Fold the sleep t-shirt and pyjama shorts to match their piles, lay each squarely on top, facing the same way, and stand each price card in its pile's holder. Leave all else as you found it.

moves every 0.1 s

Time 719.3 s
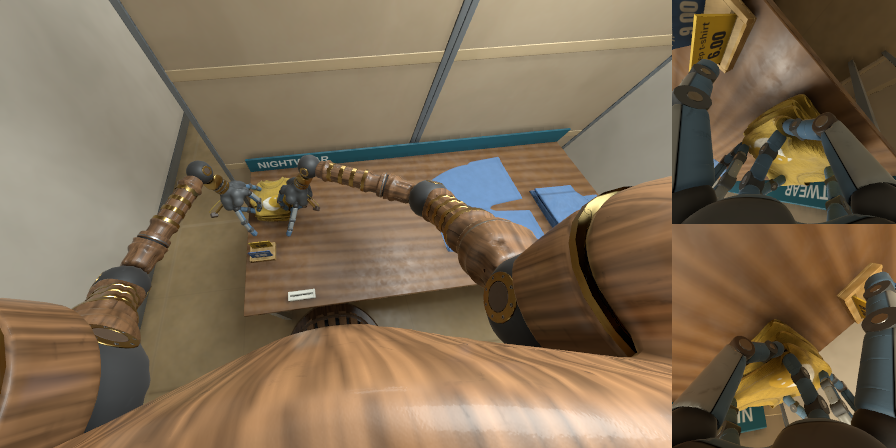C563 R446719383459591493409459495010t500484678i636500666m500514677r362500665e566635340 L409719380542591499410541489001t500512675i623500674m500491674r377498674e368639278

R504499500499500500500t500495501i510500492m500507502r488499489 L497499499498498501500t500510504i523500484m501487506r476502483
R504499499498501500500t500496500m500505500r493500494 L499499499t500512503i511500491m500484505r484501486e498495507
R504498499m500502500r495500495 L499498499498499500500t500505501i505500495m500492502r492500493
R504499499t500496500m500504500 L498498499498499500500t500504500i504500496m500495500
R504500499r498500498 L498498499499499500500i505500496r497500497
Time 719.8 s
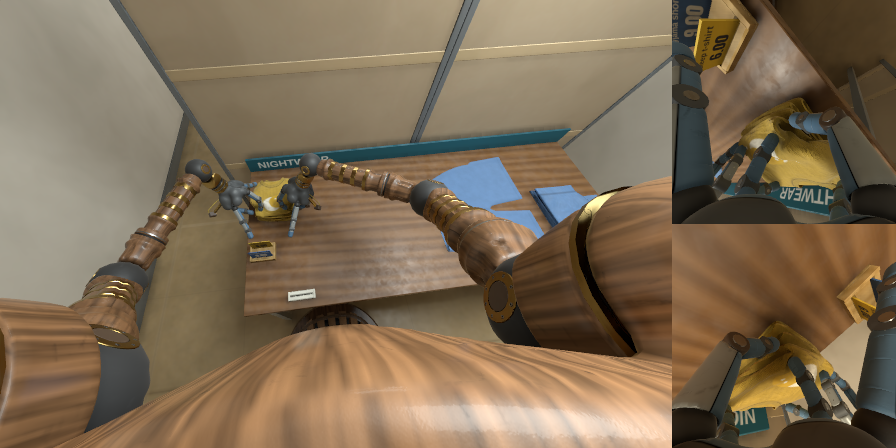C563 R448719383459591491409459497027t500477679i646500657m500523679r356500660e567635340 L407719380541591497410540485029t500524679i641500662m500476679r356500659e368637279

R503499500r496500496 L499499499r497500497
Li505500496
R501499499r496500496 Li502500498
hold
Li501500499
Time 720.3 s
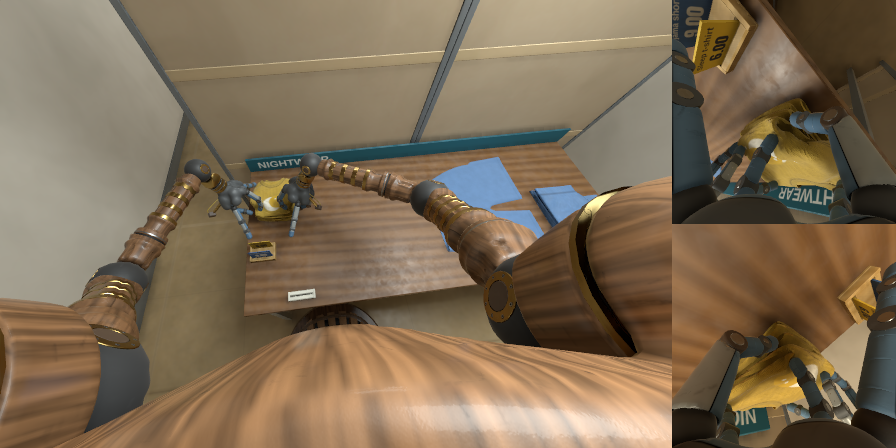C563 R448719383459591491409459497031t500475679i646500657m500525679r356500660e568635340 L407719380541591496410540484031t500525679i644500660m500474679r356500660e368637279

hold
R502498499 L500497499i503500497
R503495499 L499495499
R505492500 L497492500
R507491500 L496490500
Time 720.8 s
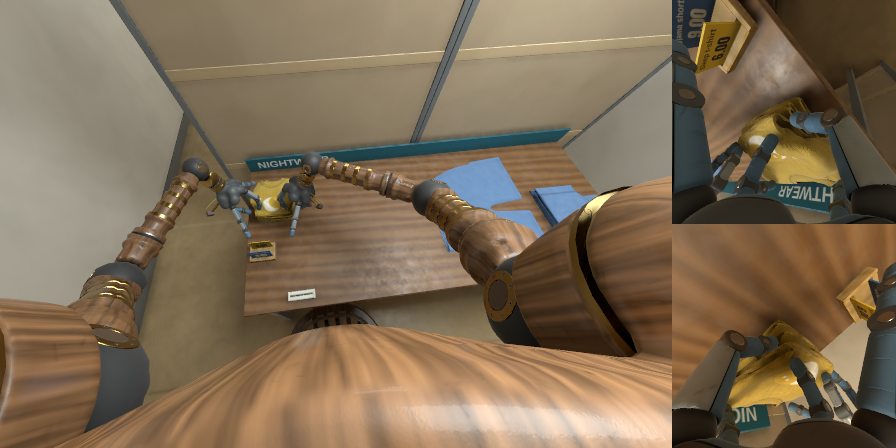C563 R450717383459591491409459497031t500475679i646500657m500525679r356500660e569635340 L406717380541591497410540484031t500525679i644500660m500474679r356500660e367637279

R508489501501499500500t500499500m500501500 L494488500501500501500t500501500m500499500
R509486502 L492486500
R511484503501500500500 L490484501502500500500
R513483504 L488483502502501499500
R513482506501500500500 L486482503502502500500
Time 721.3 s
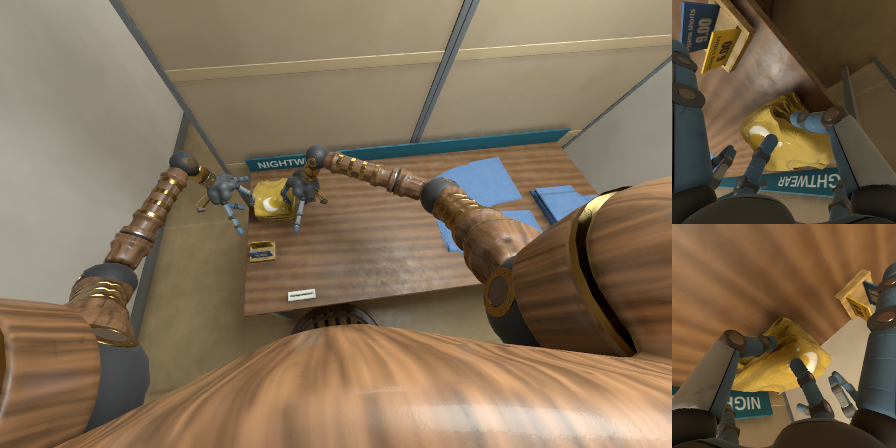C563 R455709385459591493409459495033t500474679i646500657m500526679r356500660e575633340 L399709381541591499410541486033t500526679i644500660m500474679r356500660e364634278

R514483507502500501500 L486482504503502500500
R515485507502500501500e513493503 L487484504503502499500
R514486506502500501500 L487486504503502499500
R512488506 L488488504503502500500
R510490504501500500500 L490491504502502500500
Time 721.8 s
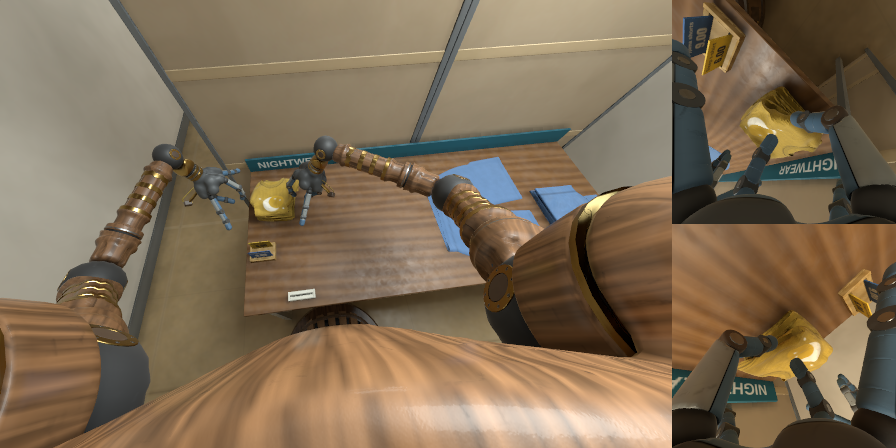C563 R462701389458591496409458494033t500474679i646500657m500526679r356500660e582631341 L392701384542591502409542492033t500526679i644500660m500474679r356500660e360631278

R508492504 L493493503501501500500
R507495503501500501500 L495494502501501500500
R505496502 L497495501
hold
hold
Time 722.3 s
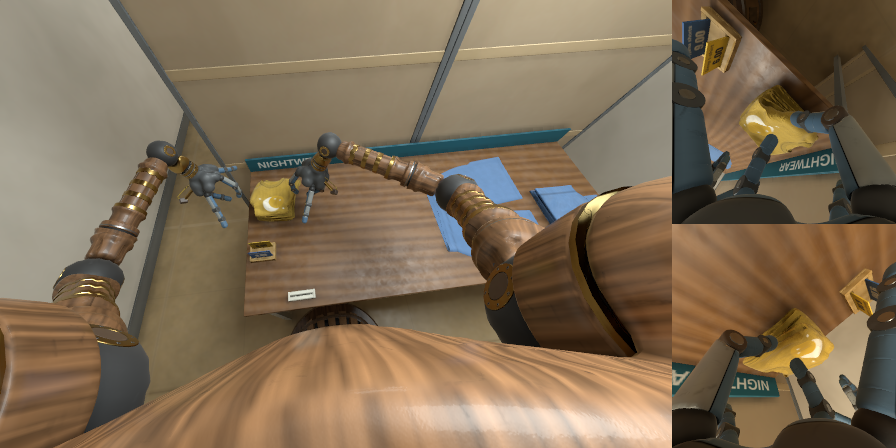C563 R464699391458591497410458494033t500474679i646500657m500526679r356500660e584630340 L389699385542591503410542494033t500526679i644500660m500474679r356500660e359629279

hold
R502500501 L500500501e500496505
R502500504500499501500m500499500r498500498 L499500502501499499500i502500498r498500498e500496506
R503500506500499502500t500504498i499500501m500494497 L498499503501499498500t500496498m500506497r499500499
R503500507500499503500t500502500i499500500m500498500 L498499504500499497500t500498500m500502500r497500498
R504500508500499503500t500504498m500494497 L497500505500499497500t500495498m500507497r498500498
